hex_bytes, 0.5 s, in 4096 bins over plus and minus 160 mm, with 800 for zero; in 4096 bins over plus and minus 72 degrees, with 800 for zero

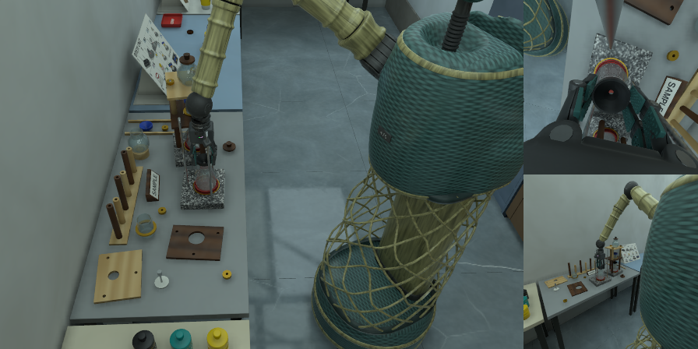R -184 1061 1195, 0 100 0, -100 0 -5, 54. Base. Camera 1972, 2 69 72, 100 -2 0

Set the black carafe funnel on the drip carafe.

8087F68EB8008008009CE800800800
